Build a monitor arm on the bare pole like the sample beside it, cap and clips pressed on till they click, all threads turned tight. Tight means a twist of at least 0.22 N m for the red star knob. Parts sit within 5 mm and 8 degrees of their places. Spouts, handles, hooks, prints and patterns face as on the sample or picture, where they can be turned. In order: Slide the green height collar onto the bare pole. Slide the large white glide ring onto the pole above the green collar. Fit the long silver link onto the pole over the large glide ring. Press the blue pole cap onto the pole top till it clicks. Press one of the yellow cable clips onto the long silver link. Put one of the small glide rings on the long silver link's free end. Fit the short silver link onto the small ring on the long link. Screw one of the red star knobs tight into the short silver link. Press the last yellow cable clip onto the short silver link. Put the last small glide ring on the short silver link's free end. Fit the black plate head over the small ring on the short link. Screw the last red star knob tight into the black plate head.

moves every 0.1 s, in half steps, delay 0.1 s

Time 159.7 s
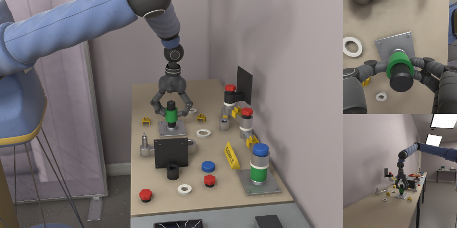C526 R495664577493600500402493520040t500466660i515529661m485529661e485529480

R498526500t500523490i500480491m500480491e508522502
R498512500t500519492i500483492m500483492
Rt500517493i500484493m500484493
Rt500516495i500485494m500485494
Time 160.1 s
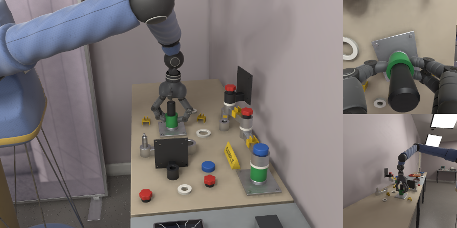C526 R495667577493600501402493520040t500466660i515529661m485529661e486531480

Rt500515495i500486494m500486494
R498498502t500521492i500482492m500482492
Rt500522491i500481491m500481491
hold
hold
R498496502
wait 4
R498500500t500510497i500491497m500491497
Rt500499500i500499500m500499500
R496502500t500498500i500501500m500501500
Rt500497500i500503500m500503500
Rt500497502i500504500m500504500
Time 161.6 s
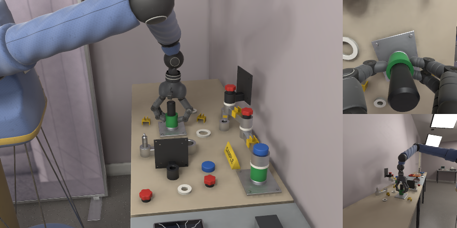C526 R495667577493600501402493520044t500463660i515530661m485530661e486531480

R498498502t500495505i500510505m500509505
Rt500497505i500508505
R498494502t500499501i500505503m500505503
R498480502t500501499m500501500
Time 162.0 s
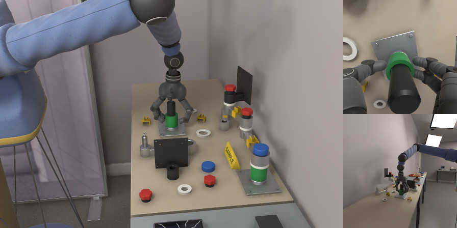C526 R495668577493600501402493520057t500459665i515539666m485538665e486531480

R498460502t500501499i500499500
R498432500m500499500
R498410500t500501500e478452486
R504400500500504500500e474444486
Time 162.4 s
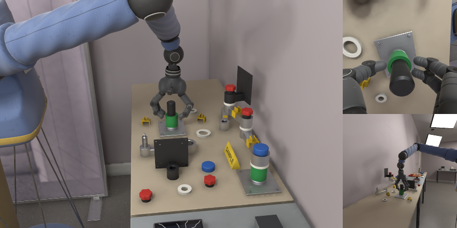C526 R495658577493600501402493520056t500460664i515538666m485538665e483524478

R512404496498510500500e474448488
R526424492498520500500e480466486
R538446489498530500500
R548476483496536498500
